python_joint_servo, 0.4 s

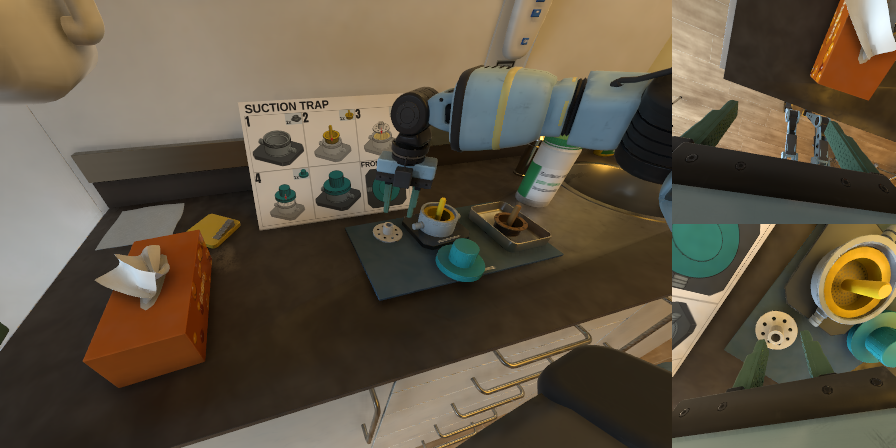R joints -33 135 55 81 112 -80 -108, 578 -352 979, 0 0 -100, -70 -72 0, 42. L joints 143 54 -86 114 -66 106 -116, 418 253 1102, 0 0 -100, 0 -100 0, 110. Torso joints 391. Base. Camera 199 -34 1307, 72 -31 -62, -40 -92 0
right.servo_j([-0.576, 2.354, 0.955, 1.420, 1.957, -1.396, -1.880])
right.gripper.move(0.042)
left.servo_j([2.492, 0.944, -1.498, 1.994, -1.154, 1.842, -2.024])
left.gripper.move(0.110)
torso.move(0.391)
base.move(0.000, 0.000, 0.000)

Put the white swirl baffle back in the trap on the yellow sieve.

right.servo_j([-0.622, 2.386, 0.950, 1.424, 1.949, -1.340, -1.848])
